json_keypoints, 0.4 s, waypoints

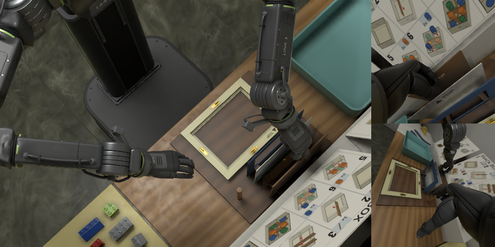R 498 -208 218, 0 0 -100, 57 82 0, 81, tips 13 -10 103, 18 89 104, 3 90 105, -11 90 102, -24 88 86. L 665 43 162, 0 0 -100, -100 0 0, 9, tips 13 -29 105, 20 -50 105, 5 -50 106, -8 -34 56, -18 -33 50. Base. Camera 860 -317 1457, -31 16 -94, 68 73 -10
{"right": {"points": [498.4, -208.8, 338.0, 469.9, -249.8, 217.9, 526.8, -166.9, 218.1], "thumb": [12.5, -10.4, 103.3], "index": [17.7, 89.0, 104.3], "middle": [3.3, 89.6, 105.3], "ring": [-10.5, 89.9, 102.2], "little": [-23.6, 87.9, 85.8]}, "left": {"points": [665.6, 43.0, 281.7, 651.0, 43.0, 161.7, 679.7, 42.9, 161.7], "thumb": [12.8, -28.6, 104.6], "index": [19.7, -49.8, 105.0], "middle": [5.4, -50.0, 105.6], "ring": [-8.2, -33.7, 55.5], "little": [-18.2, -32.7, 50.3]}, "base": [0.0, 0.0, 0.000]}

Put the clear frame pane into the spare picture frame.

{"right": {"points": [498.1, -209.0, 337.7, 469.6, -250.0, 217.6, 526.5, -167.1, 217.8]}, "left": {"points": [665.6, 43.3, 277.3, 650.9, 43.2, 157.4, 679.9, 43.2, 157.3], "thumb": [12.8, -28.1, 104.6], "index": [19.7, -49.7, 104.8], "middle": [5.4, -49.6, 105.5], "ring": [-8.6, -33.9, 56.1], "little": [-17.5, -33.1, 50.8]}, "base": [0.1, 0.0, 0.000]}
